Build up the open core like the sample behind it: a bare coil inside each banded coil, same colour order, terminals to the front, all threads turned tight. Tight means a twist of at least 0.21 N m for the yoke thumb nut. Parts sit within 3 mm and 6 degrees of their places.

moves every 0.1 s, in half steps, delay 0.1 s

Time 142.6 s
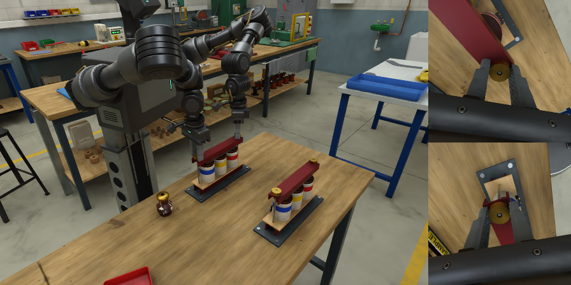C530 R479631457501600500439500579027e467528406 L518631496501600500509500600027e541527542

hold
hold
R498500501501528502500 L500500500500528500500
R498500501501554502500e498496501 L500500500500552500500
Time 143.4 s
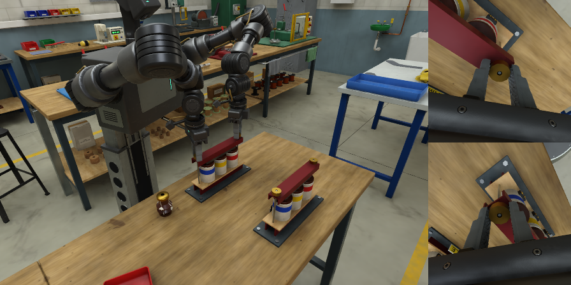C530 R479631456500600500462500593027e467528407 L518631496501600499535500594027e541527542

hold
hold
R498500501500500500518 L500498500500502500518
hold
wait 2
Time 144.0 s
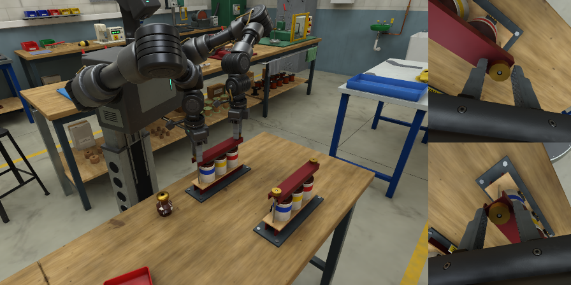C530 R479631457500600500462500593044e467528407 L518631496500600500536500593042e541527542

hold
hold
R500482500 L498484501
R500452500 L498452501
R495422489 L505422511
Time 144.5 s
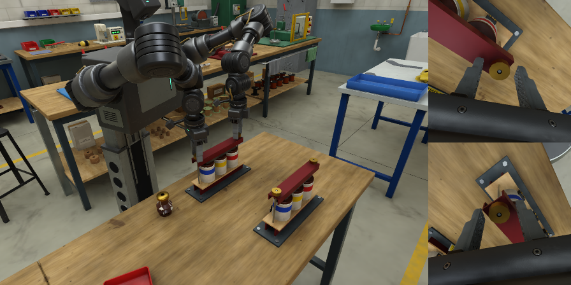C530 R479631457500600500462499593045e466527407 L518630496500600500536500593045e541527542

R484410472 L515410531
R475422452 L524422551e485446580
R473444438 L533444564e491462588
R472466436 L536466561e498478579
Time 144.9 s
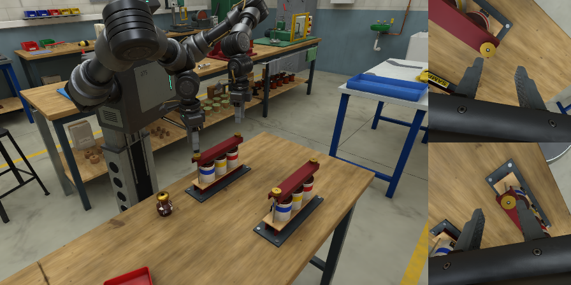C530 R476614450500600500462500593045e455516402 L522614502501600499536501593045e538516553

R479480446 L530480550e501490564
R485488465 L520488533
R492494484
hold
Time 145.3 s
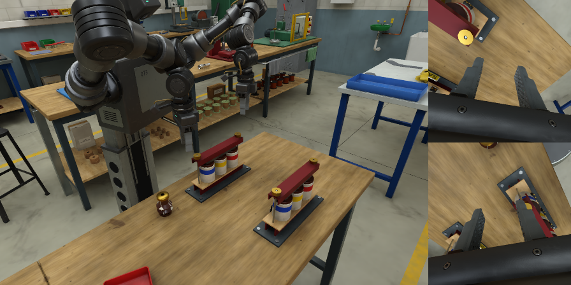C530 R472610441500600501462499593045e443513393 L527610511500600499536501593045e538513566

R500500500
hold
hold
hold
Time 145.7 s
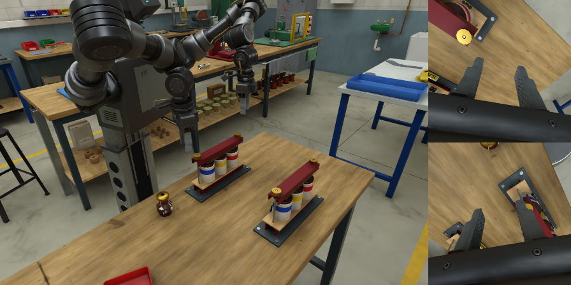C530 R472610441500600500462500593045e443513393 L527610511500600500536500593045e538513567

hold
hold
hold
hold
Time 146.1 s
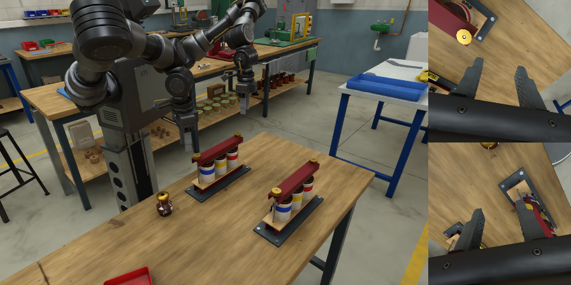C530 R472610441500600500462500593045e443513393 L527610511500600500536500593045e538513567

hold
hold
hold
hold
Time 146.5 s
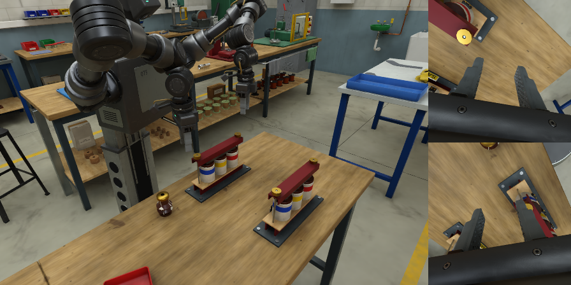C530 R472610441500600500462500593045e443513393 L527610511500600500536500593045e538513567

done
